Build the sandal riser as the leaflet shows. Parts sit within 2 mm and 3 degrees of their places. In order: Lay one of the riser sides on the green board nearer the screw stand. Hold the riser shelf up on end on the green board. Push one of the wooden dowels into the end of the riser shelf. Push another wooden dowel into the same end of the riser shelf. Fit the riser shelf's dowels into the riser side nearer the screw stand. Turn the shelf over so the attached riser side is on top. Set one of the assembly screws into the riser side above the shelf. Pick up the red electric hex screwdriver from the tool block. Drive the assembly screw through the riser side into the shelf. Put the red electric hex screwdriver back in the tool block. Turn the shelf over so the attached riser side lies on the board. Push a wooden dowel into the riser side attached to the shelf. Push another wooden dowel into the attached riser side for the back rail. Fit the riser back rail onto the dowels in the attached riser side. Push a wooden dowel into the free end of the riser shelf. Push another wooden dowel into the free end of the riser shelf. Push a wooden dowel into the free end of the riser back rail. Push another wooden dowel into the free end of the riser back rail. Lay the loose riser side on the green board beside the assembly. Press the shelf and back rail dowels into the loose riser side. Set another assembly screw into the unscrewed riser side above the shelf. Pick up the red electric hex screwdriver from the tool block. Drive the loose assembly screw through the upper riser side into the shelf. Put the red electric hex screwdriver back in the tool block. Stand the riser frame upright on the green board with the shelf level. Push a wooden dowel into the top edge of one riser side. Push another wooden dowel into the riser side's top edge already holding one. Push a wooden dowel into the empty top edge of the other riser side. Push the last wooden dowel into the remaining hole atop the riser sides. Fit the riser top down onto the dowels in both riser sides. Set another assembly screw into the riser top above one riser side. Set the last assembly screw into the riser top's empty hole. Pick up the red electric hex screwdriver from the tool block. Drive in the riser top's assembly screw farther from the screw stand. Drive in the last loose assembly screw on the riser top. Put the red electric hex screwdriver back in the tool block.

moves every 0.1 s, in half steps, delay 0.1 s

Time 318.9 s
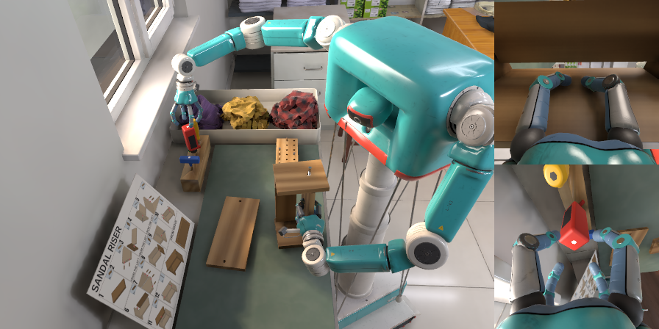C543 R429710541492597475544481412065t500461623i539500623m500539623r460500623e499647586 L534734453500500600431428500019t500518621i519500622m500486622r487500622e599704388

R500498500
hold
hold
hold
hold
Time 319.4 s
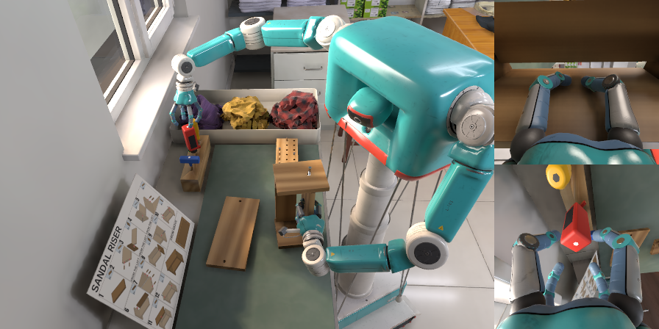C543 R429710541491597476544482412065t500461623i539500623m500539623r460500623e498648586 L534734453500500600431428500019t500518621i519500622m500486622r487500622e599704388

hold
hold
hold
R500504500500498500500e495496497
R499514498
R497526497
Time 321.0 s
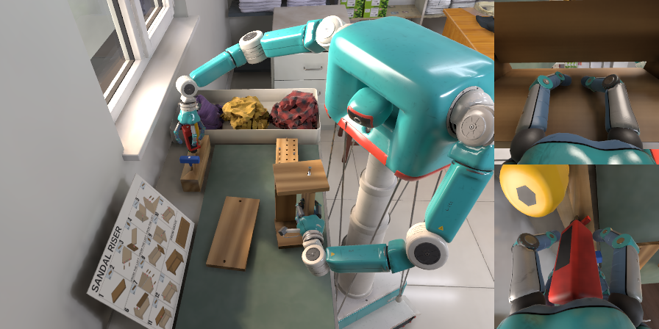C543 R429731540492597476546482413065t500461623i539500623m500539623r460500623e498658579 L534734453500500600431428500019t500518621i519500622m500486622r487500622e599704388

hold
Rt500505500i495500500m500495500r505500500
hold
Rt500505500i495500500m500495500r505500500
Rt500505500i495500500m500495500r505500500
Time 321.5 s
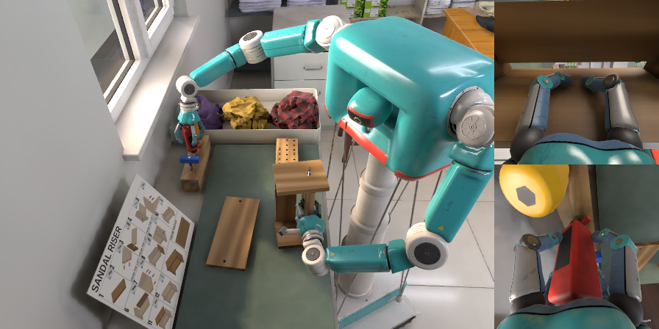C543 R429731540492597476546482413058t500465623i536500623m500536623r464500623e498658579 L534734453500500600431428500019t500518621i519500622m500486622r487500622e599704388

Rt500505500i495500500m500495500r505500500
Rt500505500i495500500m500495500r505500500
Rt500505500i495500500m500495500r505500500
Rt500501500i495500500m500495500r505500500
Rt500499500i499500500m500495500r505500500
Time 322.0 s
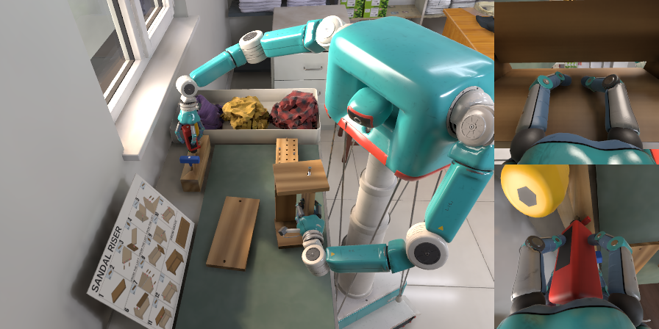C543 R429731540492597476546482413046t500470624i530500623m500529623r470500623e498658579 L534734453500500600431428500019t500518621i519500622m500486622r487500622e599704388

Rm500495500r506500500
Rm500495500r505500500
Rm500495500r506500500
Rm500495500r501500500
Rt500507498i490500497m500491497r510500496
Rt500522491i471500486m500473484r528500484
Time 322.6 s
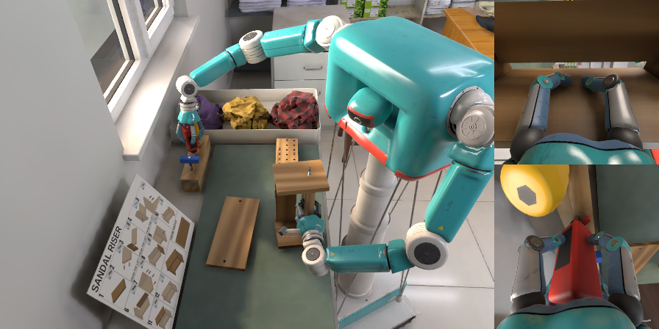C543 R429731540492597476546482413041t500469624i530500624m500523624r476500624e498658579 L534734453500500600431428500019t500518621i519500622m500486622r487500622e599704388

Rt500533482i457500471m500460468r541500468
Rt500535478i454500465m500457462r544500462
Rt500534479i455500466m500458463r543500463
Ri456500467m500458464r543500464
Rt500533480
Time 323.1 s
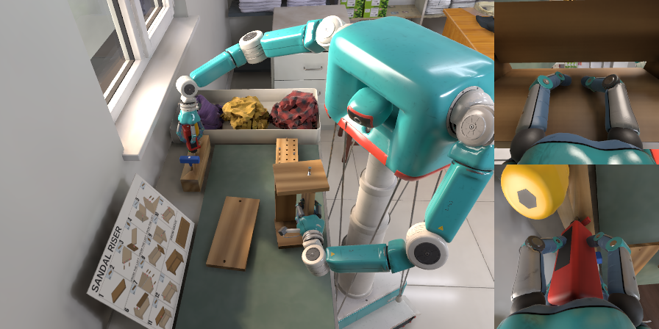C543 R429731540492597476545482413036t500472622i528500622m500521622r478500622e498658579 L534734453500500600431428500019t500518621i519500622m500486622r487500622e599704388

hold
R499492498
R499484498
R499468498
R499452498
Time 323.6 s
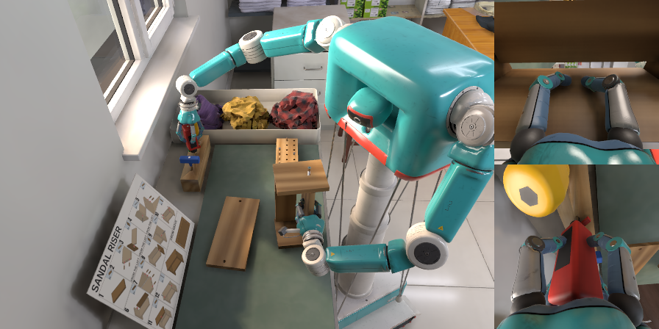C543 R429730540492597476546482413036t500472622i528500622m500521622r478500622e497658579 L534734453500500600431428500019t500518621i519500622m500486622r487500622e599704388

R500440500
R500434500
R500434500
R500436500
R500448500
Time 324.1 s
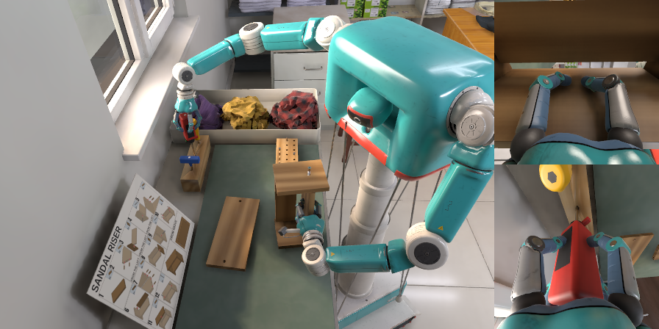C543 R429716540492597476546482413036t500472622i528500622m500521622r478500622e498651583 L534734453500500600431428500019t500518621i519500622m500486622r487500622e599704388

R500464503e501478507
R500478500
hold
R501496502
hold
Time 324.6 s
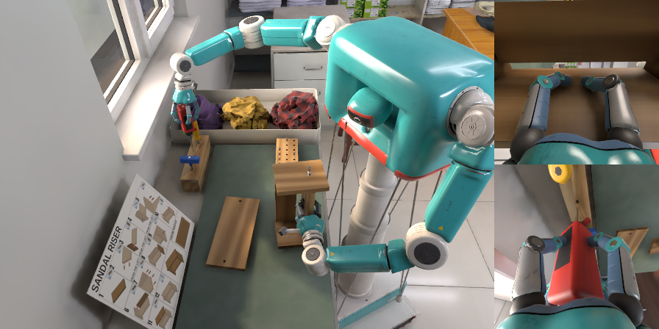C543 R429708540492597476546482413036t500472622i528500622m500521622r478500622e498646585 L534734453500500600431428500019t500518621i519500622m500486622r487500622e599704388

hold
R512486490
R529474476
R550454457
R568440441500498497500
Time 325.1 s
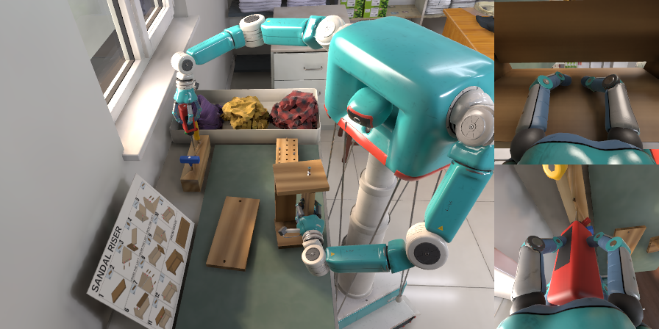C543 R432706538492597476546482413036t500472622i528500622m500521622r478500622e499645586 L534734453500500600431428500019t500518621i519500622m500486622r487500622e599704388

R581430431
R584426426
R584424426
R584424426500498497500e493468495 Li459499466m499540460r539499457
R586424425i456501467r542501465
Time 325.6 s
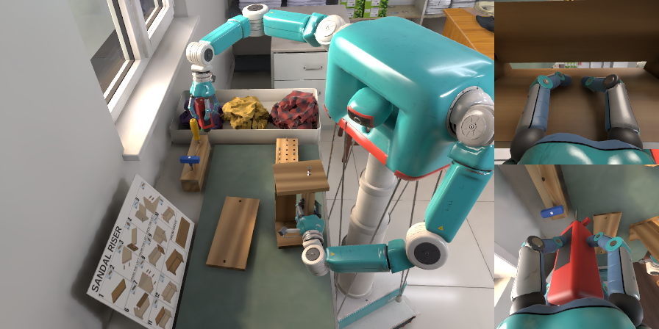C543 R452689520493597476546482413036t500472622i528500622m500521622r478500622e500637590 L534734453500500600431428500019t500518621i519500622m500486622r487500622e599704388

R586424425i456501467r542501465
R586424425497498497500i456501467r542501465
R584424426i456501467r542501465
R584426426500500497500i456501467r542501465
R586426425i456501467r542501465
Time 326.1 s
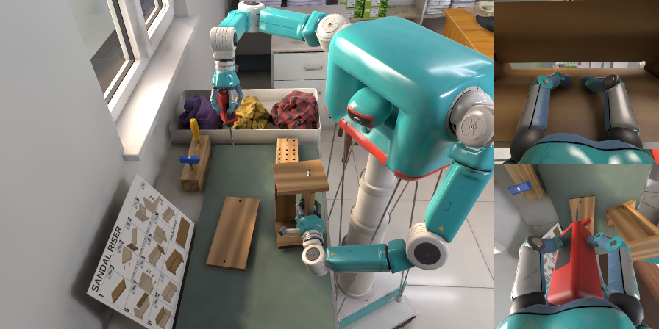C543 R476669500495597476547481414035t500472622i528500622m500521622r478500622e495631582 L534734453500500600431428500019t500518621i519500622m500486622r487500622e599704388

R587428423i456501467r542501465
R589428425499498498500i456501467r542501465
R589430425i456502467r542501465e473458401
R587434423i456502467r542501465e482446393
R589438422502500499500i456502467r542502465e490446384
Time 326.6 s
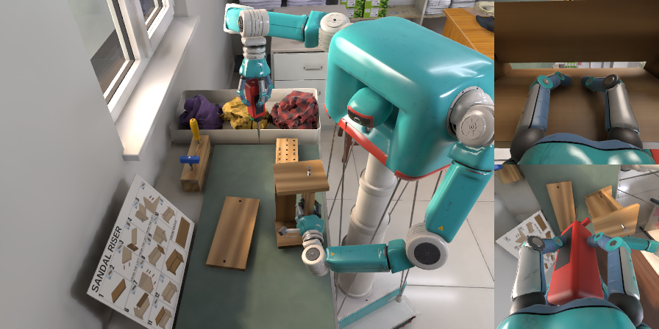C543 R499651480496597476548481414035t500472622i528500622m500521622r478500622e485623559 L534734453500500600431428500019t500518621i519500622m500486622r487500622e599704388

R593444421500502500500i456502467r542502465e502448377
R596458419500502503500i456502467r542502465e512452376
R596476422500502503500i456502467r542502465e525452382
R584500432501504504500i456502467r542502465e528470395
R563518448i456502467r542502465e525486420
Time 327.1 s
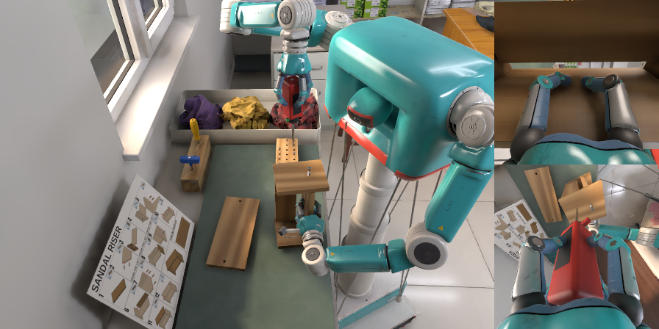C543 R525639458494597477547483413035t500472622i528500622m500521622r478500622e487609526 L534734453500500600431428500019t500518621i519500622m500486622r487500622e599704388

R538524471i456502467r542502465
R517516489498500501500i456502467r542502465
R504508499i456502467r542502465
Ri456502467r542502465
Ri456502467r542502465
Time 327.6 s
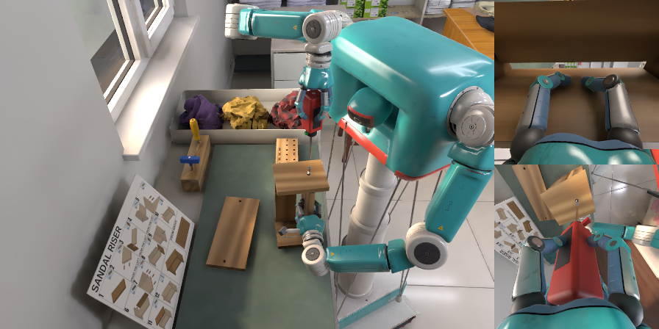C543 R534644450491597478546484413035t500472622i528500622m500521622r478500622e490608514 L534734453500500600431428500019t500518621i519500622m500486622r487500622e599704388

Ri456502467r542502465
Ri456502467r542502465
R501500502i456502467r542502465
R501508502i456502467r542502465
R500516503i456502467r542502465
R501522504i456502467r542502465
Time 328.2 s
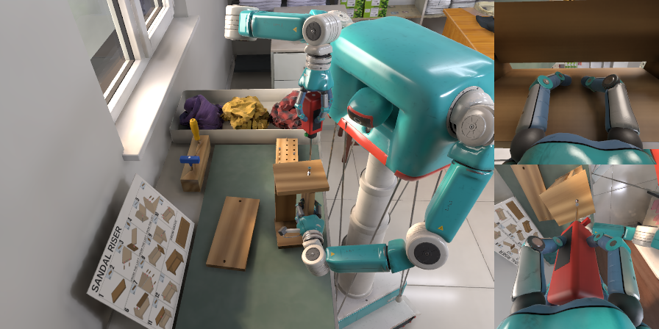C543 R534646450491597477546484413035t500472622i528500622m500521622r478500622e490609515 L534734453500500600431428500019t500518621i519500622m500486622r487500622e599704388

R500522503500502500500i456502466r542502465
R501518502i456502466r542502465
R500514500i456502466r542502465
R500512500i456502467r542502465
R500512500i456502466r542502465
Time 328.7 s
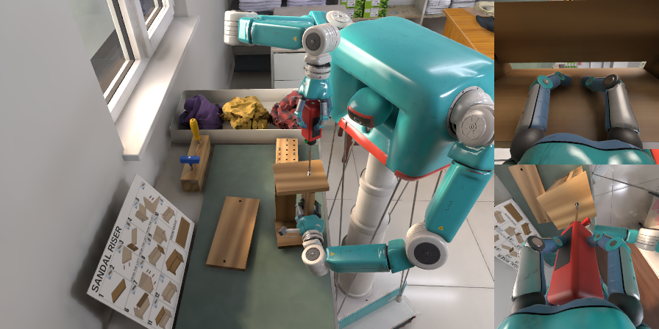C543 R534652451491597478545484412035t500472622i528500622m500521622r478500622e489612515 L534734453500500600431428500019t500518621i519500622m500486622r487500622e599704388

R500512500i456502466r542502465
R500512500i456502466r542502465
R501512502i456502467r542502465
Ri456502467m500458465r542502465
R498514501502500499500i456502467r542502465
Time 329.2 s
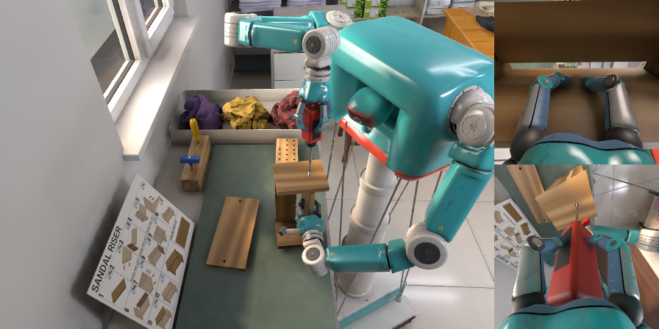C543 R534654450491597477545483413035t500472622i527500622m500521622r478500622e489613514 L534734453500500600431428500019t500518621i519500622m500486622r487500622e599704388

Ri456503467r542502465
Ri456503467r542502465
Ri456503467r542502465
R501512502i456503467r542503465
Ri456503467r542503465
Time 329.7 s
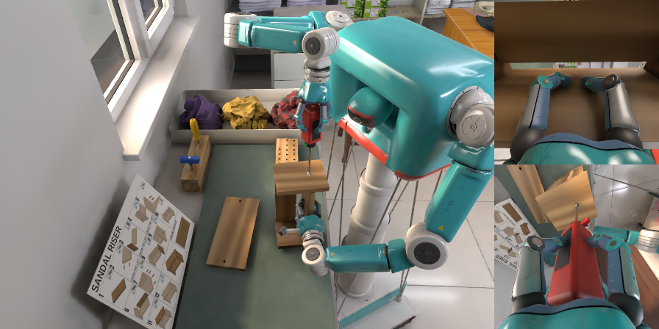C543 R534654450491597477546484413035t500472622i527500622m500521622r478500622e489614514 L534734453500500600431428500019t500518621i519500622m500486622r487500622e599704388

Ri456503467r542503465
Ri456503467r542503465
Ri456503467r542503465
Ri456503467r542503466
Ri456503467r542503465
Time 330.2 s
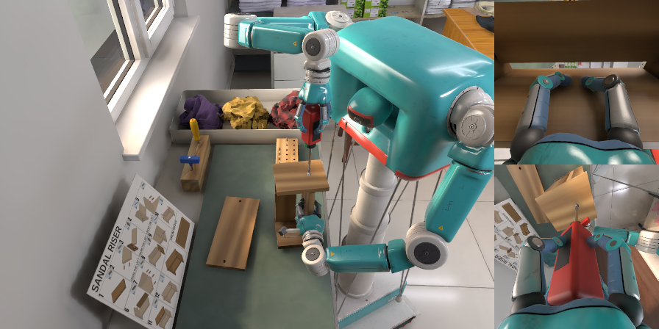C543 R534655451491597477546484413035t500472622i527500622m500521622r478500622e489614514 L534734453500500600431428500019t500518621i519500622m500486622r487500622e599704388

R500506500i456503467r542503465
R500508500i456503467r542503465
R501508502i456503467m500458464r542503465
R500510503i456503467r542503465
R498510501i456503467r542503465
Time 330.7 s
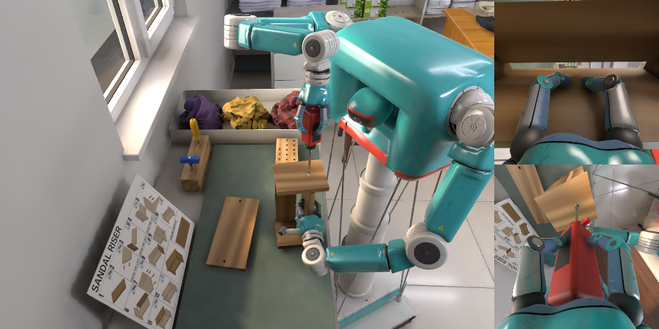C543 R534656450491597477547484413035t500472622i527500622m500521622r478500622e489615514 L534734453500500600431428500019t500518621i519500622m500486622r487500622e599704388

R500510500i456503467r542503465
Ri456503467r542503465
R501510502i456503467r542503465
Ri456503467r542503465
R498508501i456503467r542503465 Li459499466m499540459r539499456
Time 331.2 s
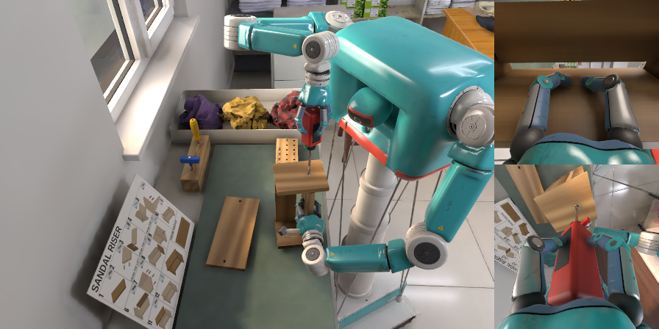C543 R534657450491597477547484413035t500472622i527500622m500521622r478500622e489615514 L534734453500500600431428500019t500518621i519500622m500486622r487500622e599704388

R498508501i456503467r542503465
R498508501i456503467r542503465
R500508500i456503467r542503465
R500508500i456503467r542503465
Ri456503467r542503465
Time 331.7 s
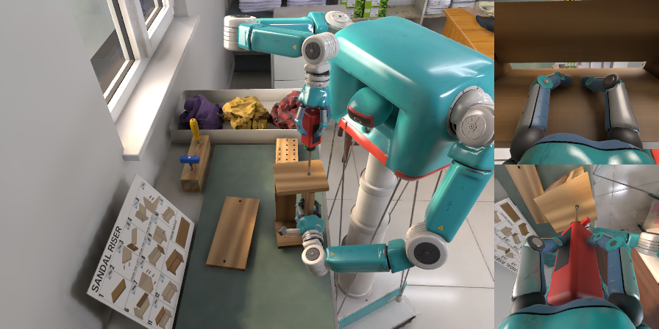C543 R534657450492597477548484414035t500472622i527500622m500521622r478500622e488615514 L534734453500500600431428500019t500518621i519500622m500486622r487500622e599704388

R500508503i456503467r542503465
Ri456503467r542503465
R500508500i456503467r542503465
R500508500i456503467r542503465
R500508500i456503467r542503465
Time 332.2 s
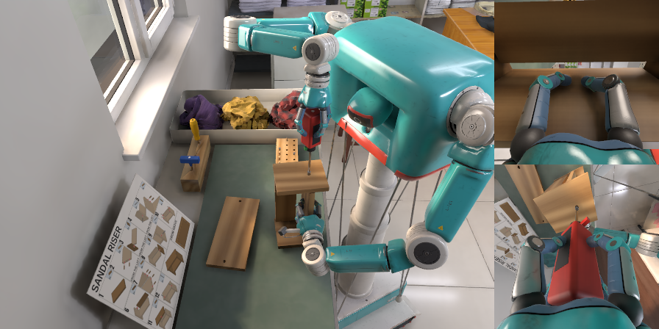C543 R534658450492597477548484414035t500472622i527500622m500521622r478500622e488616514 L534734453500500600431428500019t500518621i519500622m500486622r487500622e599704388

R498508501i456503467r542503465
Ri456503467r542503465 Li459499466m499540459r539499456
R500508500i456503467r542503465 Li459499466m499540459r539499456
R500508500i456503467r542503465 Li459499466m499540459r539499456
Ri456503467r542503465 Li459499466m499540459r539499456
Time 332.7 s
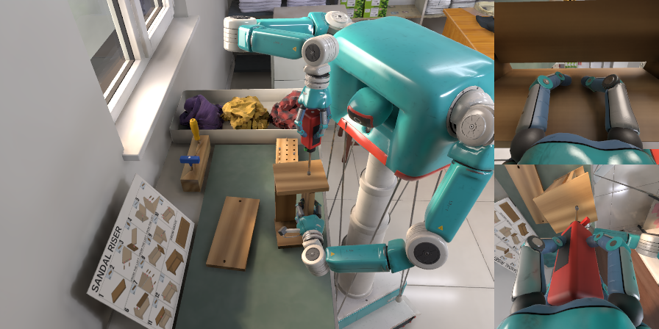C543 R534658450492597477548484414035t500472622i527500622m500521622r478500622e488616514 L534734453500500600431428500019t500518621i519500622m500486622r487500622e599704388

R498508501i456503467r542503465 Li459499466m499540459r539499456
Ri456503467r542503465 Li459499466m499540459r539499456
R501508502i456503467r542503465 Li459499466m499540459r539499456
R501508502i456503467r542503465 Li459499466m499540459r539499456
R500508500i456503467r542503465 Li459499466m499540459r539499456
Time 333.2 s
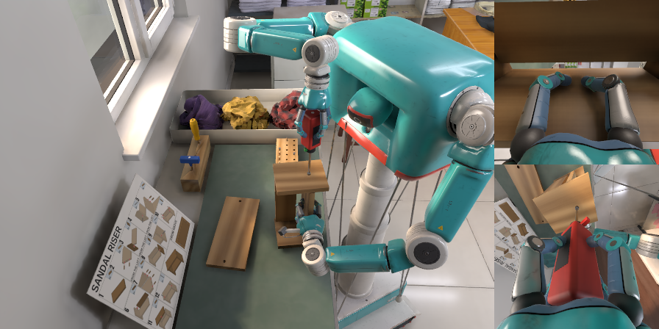C543 R534659451492597477548484414035t500472622i527500622m500521622r478500622e488617514 L534734453500500600431428500019t500518621i519500622m500486622r487500622e599704388

R498510501i456503467r542503465 Li459499466m499540459r539499456
Ri456503467r542503465 Li459499466m499540459r539499456
Ri456504467r542503465 Li459499466m499540459r539499456
R500510500i456504467r542503465 Li459499466m499540459r539499456
R500510500i456504467r542503465 Li459499466m499540460r539499456
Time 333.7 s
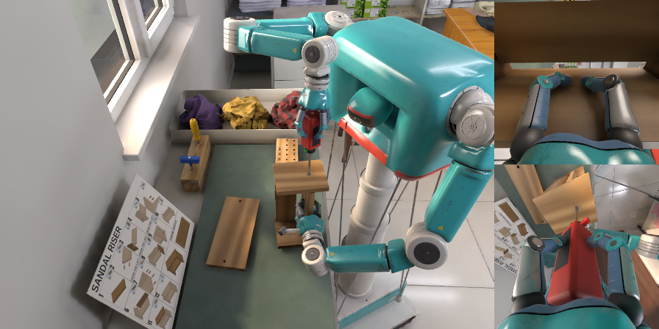C543 R534660451492597477548484414035t500472622i527500622m500521622r478500622e488617514 L534734453500500600431428500019t500518621i519500622m500486622r487500622e599704388

Rt500532480i456504467m500458465r542503465 Li459499466m499540460r539499456
R500510500i456504467r542504465 Li459499466m499540460r539499456
R500510500i456504467r542504465 Li459499467m499540460r539499456
R498510501i456504467r542504465 Li459499467m499540460r539499456
R498512501i456504467r542504465 Li459499467m499540460r539499456
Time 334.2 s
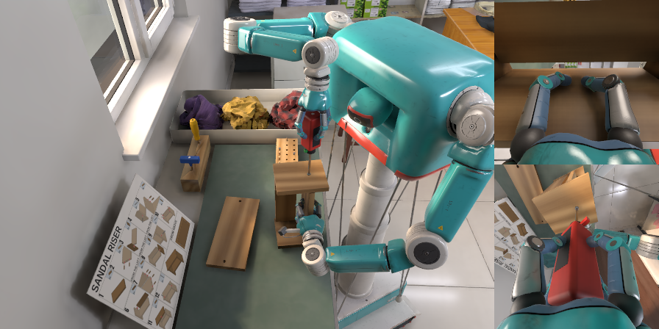C543 R534660450492597477549484414035t500472622i527500622m500521622r478500622e488617514 L534734453500500600431428500019t500518621i519500622m500486622r487500622e599704388

Ri456504467r542504465 Li459499467m499540460r539499456
Ri456504467r542504465 Li459499467m499540460r539499456
Ri456504467r542504465 Li459499466m499540459r539499455
Ri456504467r542504465 Li459499466m499540459r539499455
Ri456504467r542504465 Li459499467m499540460r539499456
